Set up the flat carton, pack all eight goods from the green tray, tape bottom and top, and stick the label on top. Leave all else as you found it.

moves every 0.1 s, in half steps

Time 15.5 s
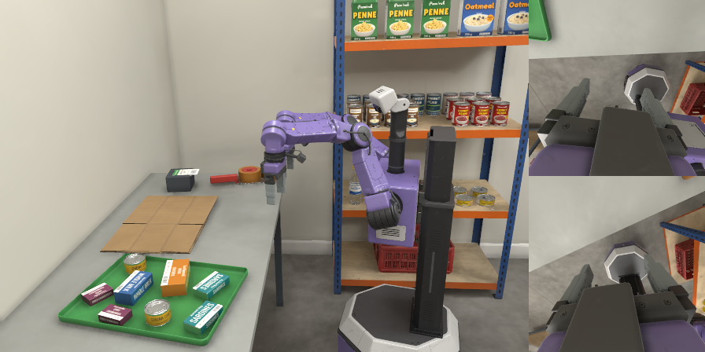C520 R515662702500600500534500594094e584626746 L502648604500600500534500594094e575609642

hold
R500496500 L500496500
R500488500e500490500 L500488500e500490500
R500476500e500476500 L500476500e500476500
R500464500e499462503 L500464500e501462502
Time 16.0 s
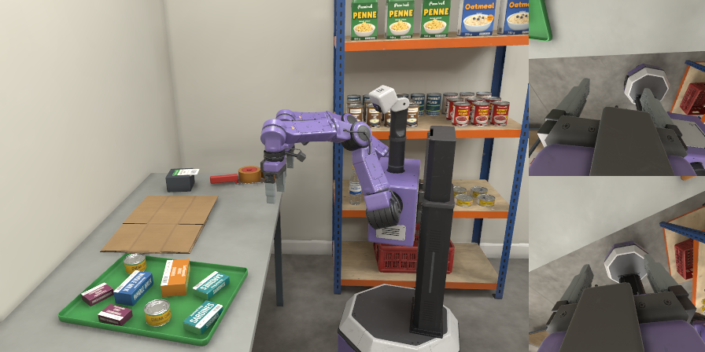C520 R515660702500600500534500594094e584625746 L502647604500600500534500594094e575608642

R500452500e500452500 L500452500e500452500
R500440500e501446497 L500440500e501446497
R500436500e502442495 L500436500e500444496
R502436499e502442495 L502436499e503444496
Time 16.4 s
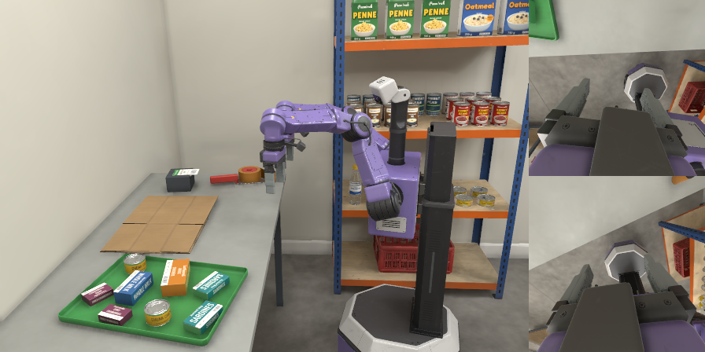C520 R515651702500600500534500594094e584616745 L502637604500600500534500594094e575599642

R502442499e501446497 L503442501e501446497
R500448500e500448500 L501448502e500448500
R500450500e500448500 L498450501e500448500
R500448500e500448500 L498448501e500448500
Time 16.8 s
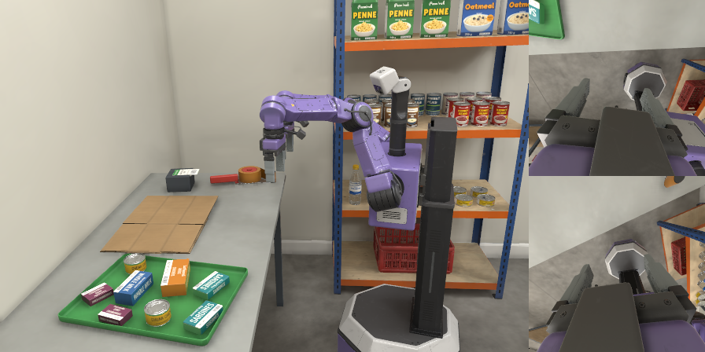C520 R515641702500600500534500594094e584607745 L502628604500600500534500594094e575590642

R500448500e501448502 L500448500e500448500
R500448500e500448500 L502448499e500448500
R500448500e500448500 L502446499e500448500
R500450500e501448502 L500450500e500448500
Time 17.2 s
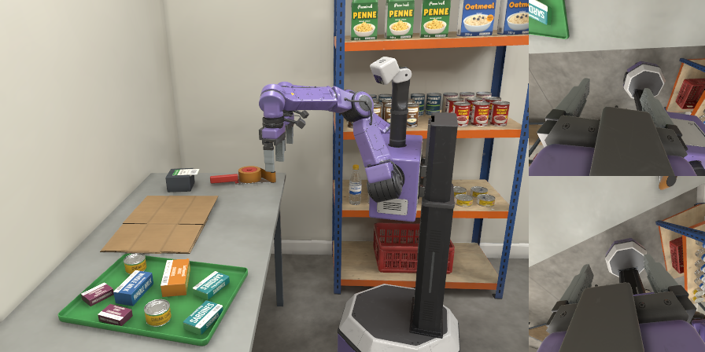C520 R515632702500600500534500594094e585598745 L502619604500600500534500594094e575581642

R500448500e499448503 L500450500e500448500
R500448500e501448502 L500448500e500448500
R500448500e500448500 L500448500e500448500
R500448500e500448500 L500448500e500448500
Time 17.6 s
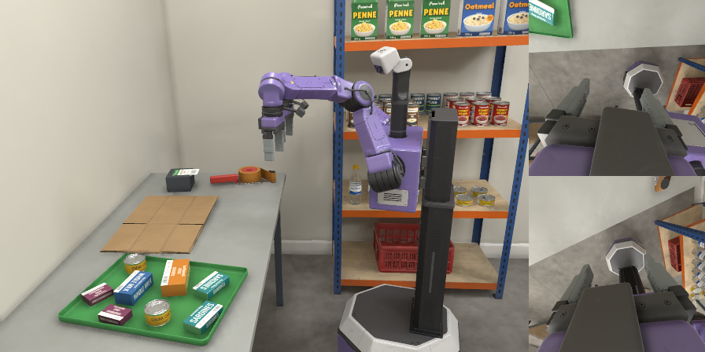C520 R515623702500600500534500594094e584589745 L502610604500600500534500594094e575572642

R500448500e501448502 L500450500e501448502
R500446500e501446502 L500446500e500448500
R501450502e499448503 L500450500e499448503
R501458502e499450507 L501456502e498450505
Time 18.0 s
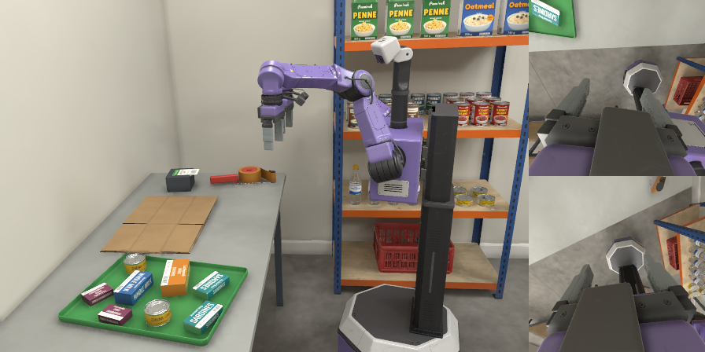C520 R515614702500600500534500594094e584580745 L502601604500600500534500594094e575563642

R500470500e499462507 L501470502e499460507
hold
R500494500 L500494500
hold
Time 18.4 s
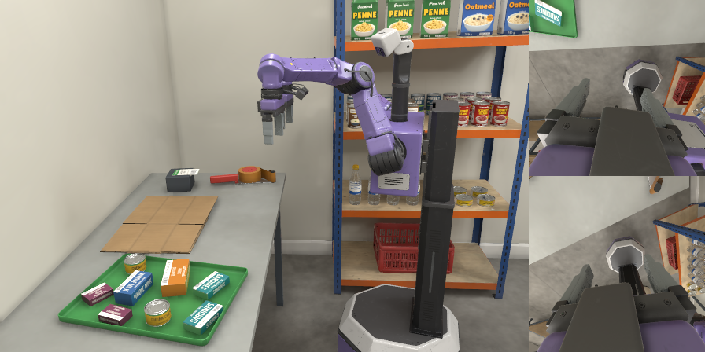C520 R515611702500600500534500594094e584575746 L502597604500600500534500594094e575558643

hold
hold
hold
R500494500 L500494500
R500486500e500486500 L500484500e500486500
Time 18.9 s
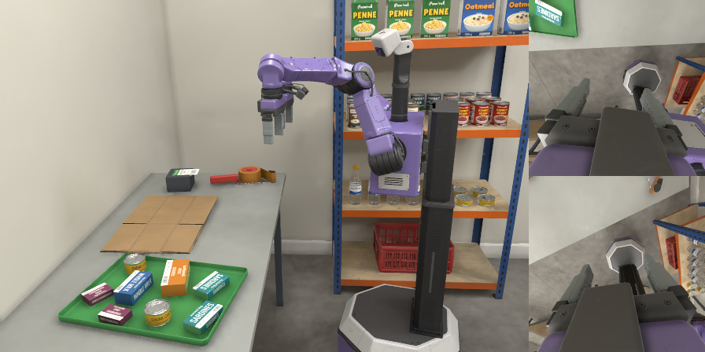C520 R515611702500600500534500594094e584575746 L502597604500600500534500594094e575558642

R500472500e500472500 L500472500e500472500
R502458499e501456502 L500458500e500456500
R502446499e500450500 L502448499e500450500
R500436500e502444495 L500436500e500444496
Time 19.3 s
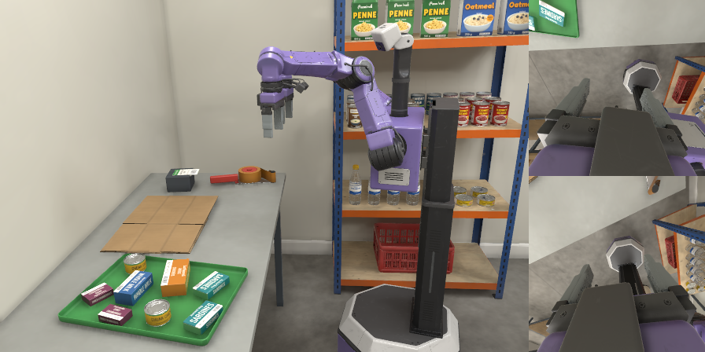C520 R515604702500600500534500594094e584569746 L502591604500600500534500594094e575552642

R500436500e502444495 L500436500e500444496
R500440500e503444496 L500440500e501446497
R500446500e500446500 L502446499e502448499
R500446500e500446500 L500446500e500446500
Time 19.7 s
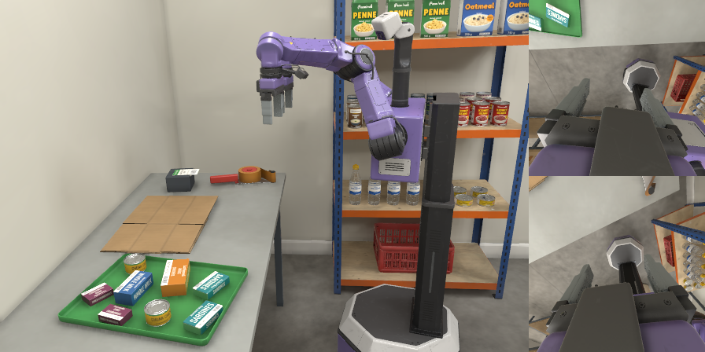C520 R515594702500600500534500594094e585559745 L502580604500600500534500594094e575542642

R500446500e500446500 L501446502e500446500
R500446500e500446500 L501446502e500446500
R500448500e501448502 L500448500e500448500
R500448500e500448500 L500448500e500448500
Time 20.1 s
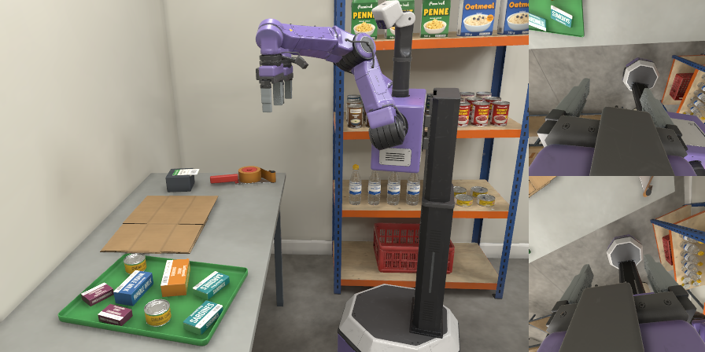C520 R515585702500600500534500594094e584550745 L502571604500600500534500594094e575533642

R500448500e500448500 L500448500e500448500
R500446500e500446500 L500446500e500448500
R500446500e501446502 L500446500e500446500
R503446501e501446502 L500446500e500446500
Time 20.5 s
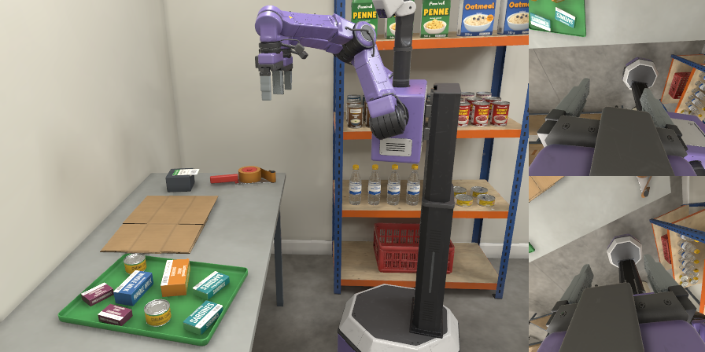C520 R515576702500600500534500594094e584541745 L502562604500600500534500594094e575524642

R503448501e501448502 L500448500e500448500
R500450500e501450502 L500450500e500450500
R500448500e500450500 L500448500e500448500
R500448500e500448500 L500448500e500448500
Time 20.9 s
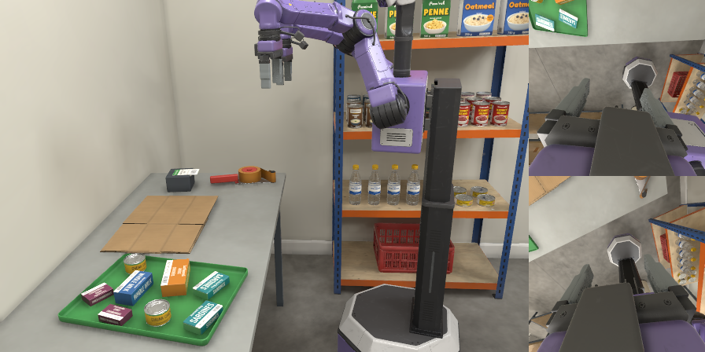C520 R515567702500600500534500594094e584532745 L502553604500600500534500594094e575515642

R500452500e499448503 L500452500e501448502
R500462500e499452507 L503462501e501452506
R500476500e498468505 L503476501e501466506
hold
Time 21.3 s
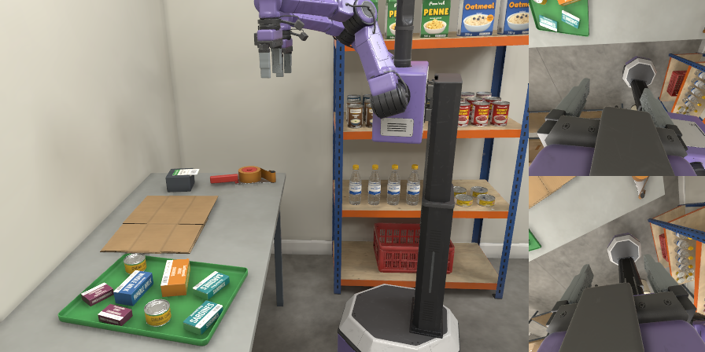C520 R515560702500600500534500594094e584524746 L502546604500600500534500594094e575507642

hold
hold
hold
hold
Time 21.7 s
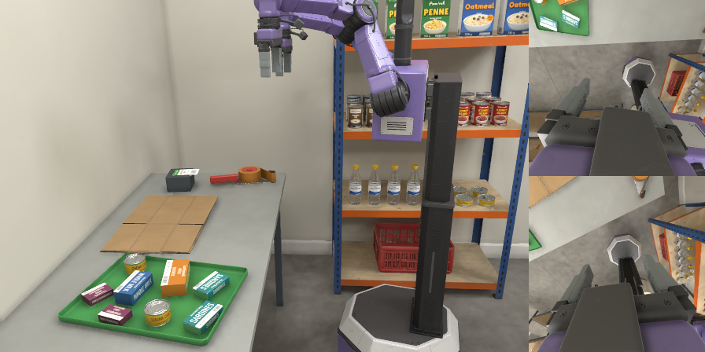C520 R515560702500600500534500594094e584524746 L502546604500600500534500594094e575506642

L500498500
Le506494490
Le513488477
Le518484470
hold
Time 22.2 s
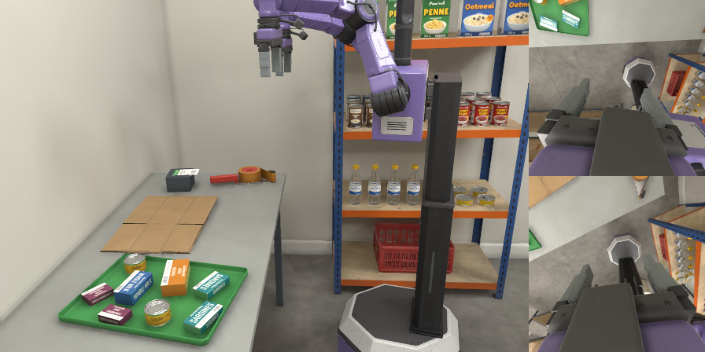C520 R515560702500600500534500594094e584524746 L502546604500600500534500594094e577505640

hold
hold
hold
hold
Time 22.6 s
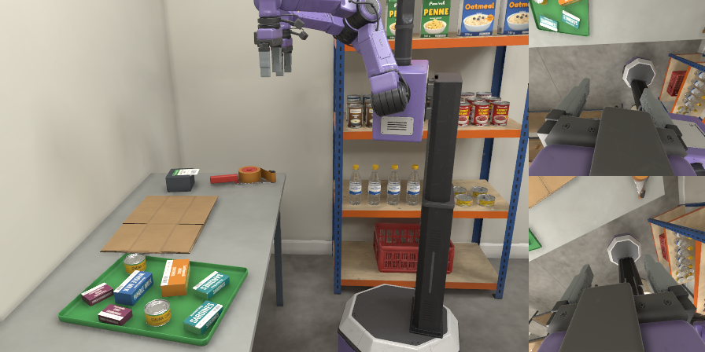C520 R515559702500600500534500594094e584524746 L502546604500600500534500594094e577504638

B500500505
B500500514
B500500527
L502500495 B500500539
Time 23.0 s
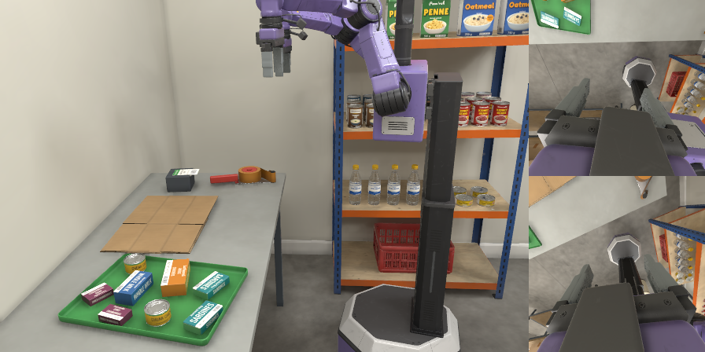C520 R514559699500600500531500595094e582524744 L504546600500600500531500595094e578504636

R500500496 B500500551
B500500560
R500500496 L503500496 B500500568
B500500574
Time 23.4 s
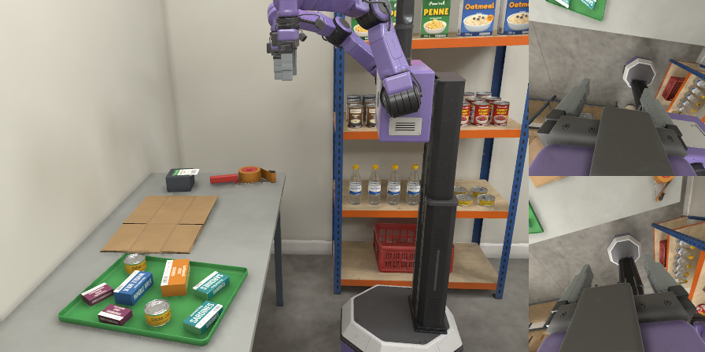C520 R511560679500600500516500599094e571524735 L517546580500600500515500599094e584504628

B500500580
R502498499 L502498499 B500500583
B500500585
B500500585
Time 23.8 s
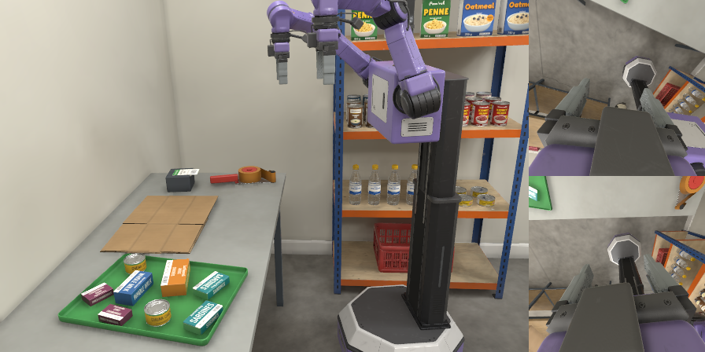C520 R512559651500600500493500600094e557524719 L540546556500600500493500600094e595504618

B500500584
B500500581
B500500576
B500500568
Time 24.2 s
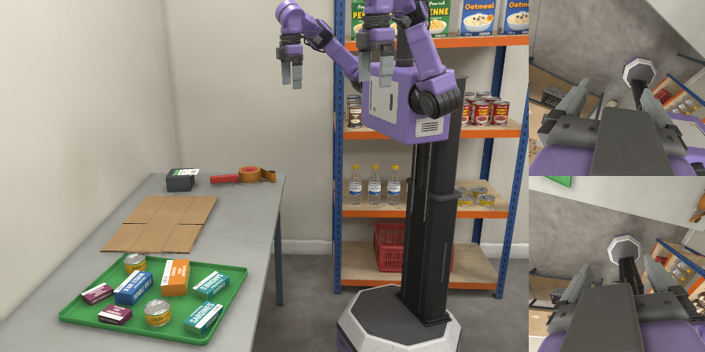C520 R520559624500600500470500596094e548524701 L569546538500600500470500595094e608504611

B500500559
B500500550
L497500504 B500500540
B500500528
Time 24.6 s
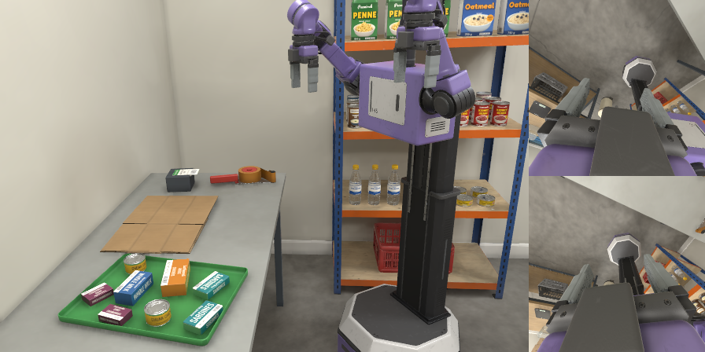C520 R528559608500600500457500590094e545524688 L589546530500600500457500590094e617504608

R497500504 B500500516
L495498503 B502500506
B508500501
R497500504 B518500499
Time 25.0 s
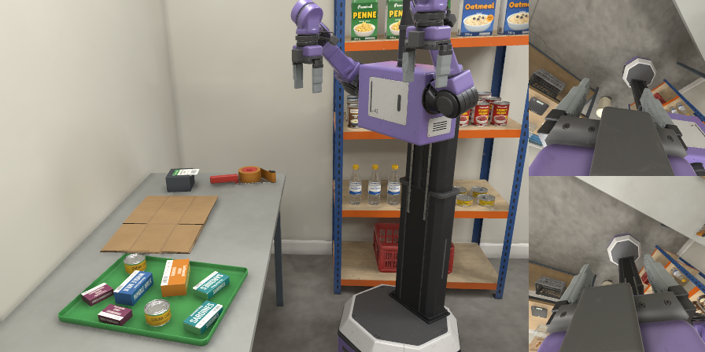C520 R529559605500600500454500589094e543524685 L592546528500600500454500589094e617504607

B530500499
B541500499
B550500500
B557500500
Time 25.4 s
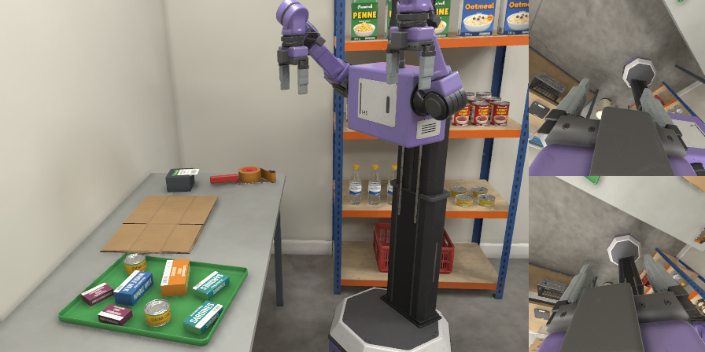C520 R516559598500600500454500589094e530524679 L579546522500600500454500589094e604504600

B564500500
B569500500
B572500500
B573500500
